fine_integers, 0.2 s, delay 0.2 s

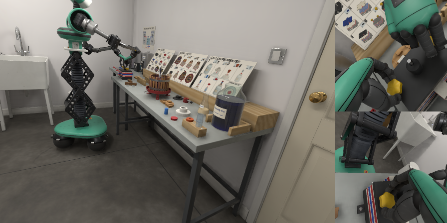R 462 -71 912, 0 0 -100, -78 62 0, 29, tips 14 20 124, 24 64 125, 7 65 126, -10 43 56, -22 41 51. L 467 63 910, 0 -1 -100, -94 34 0, 29, tips 16 -23 124, 24 -68 125, 6 -67 125, -10 -43 56, -22 -42 51. Base. Camera -156 -1998 1184, 50 79 -35, 86 -50 10
46205,-7110,91193,-13670,28253,-15,2933,1408,2014,12428,2411,6413,12537,710,6481,12596,-990,4300,5607,-2176,4141,5086,46715,6328,91029,18095,-25655,72,2917,1640,-2332,12436,2418,-6762,12532,621,-6735,12507,-1041,-4318,5573,-2183,-4157,5113,0,0,0

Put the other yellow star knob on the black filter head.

46225,-7042,91070,-8866,30061,37,1398,1864,4457,11830,2112,4862,11986,611,5182,11996,-1001,4324,5597,-2138,4141,5081,46735,6255,90880,13600,-28268,42,1431,1621,-4706,11739,2168,-5510,12128,621,-5732,12157,-1065,-4354,5541,-2131,-4114,5163,0,-6,-1
